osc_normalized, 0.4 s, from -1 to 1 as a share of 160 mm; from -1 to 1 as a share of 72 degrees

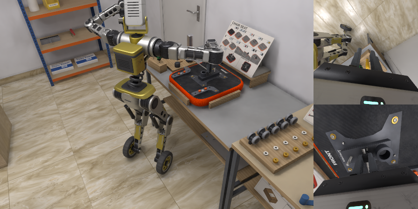R 354 -384 131, 0 0 -100, -87 49 0, 15. L 317 332 331, 0 0 -100, 98 18 0, 26. Base. Camera -1185 -997 1127, 63 46 -62, 54 -84 -7

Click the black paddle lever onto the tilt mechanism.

[0.003, 0.010, -0.078, 0.005, -0.005, 0.000, 0.99, 0.000, 0.000, 0.000, 0.000, 0.000, 0.000, 0.53, 0.000, 0.000, 0.000]
